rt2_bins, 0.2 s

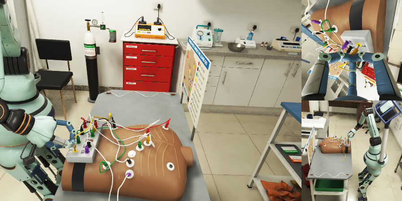R 317 -312 157, 65 36 -68, -61 78 -17, 0, tips 0 -8 133, 6 3 131, -6 7 134. Base. Camera 538 -828 631, 5 86 -50, 100 -2 6

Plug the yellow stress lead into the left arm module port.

0 129 129 127 128 128 128 255 128 128 128 128 128 128 128 128 128 128 128 128
